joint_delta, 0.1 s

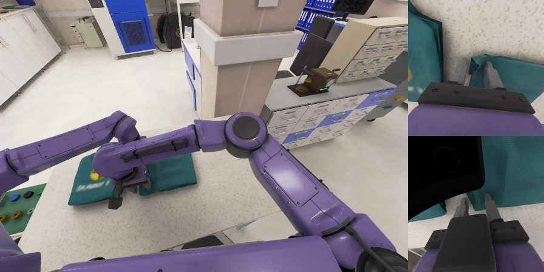R joints 101 -20 80 77 -48 -95 116, 328 210 24, 0 0 -100, 14 -99 0, 40. L joints 97 61 80 117 59 103 31, 450 227 24, 0 0 -100, 14 -99 0, 40. Torso joints 628. Base. Head -5 50. Camera 127 -7 540, 64 -6 -77, -9 -100 0

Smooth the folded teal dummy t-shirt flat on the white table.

R508478490478519477506500 L488518510505517474500500 B500500500 E499500
